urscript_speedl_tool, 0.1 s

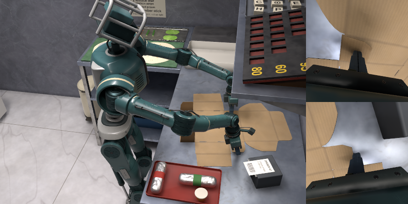R 334 1225 1113, 24 97 -6, -4 -5 -100, 0. L 354 1228 1405, -1 99 -16, -6 -16 -98, 0. Base. Camera 2128, -4 62 78, 100 6 0

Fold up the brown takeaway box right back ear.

speedl(in_tool([0.021, -0.027, -0.074, 0.53, -0.02, 0.14]), a=5) # right
rq_move(254) # right
speedl(in_tool([0.000, 0.000, 0.000, 0.00, 0.00, 0.00]), a=5) # left
rq_move(243) # left
set_base([0.000, 0.000, 0.00])
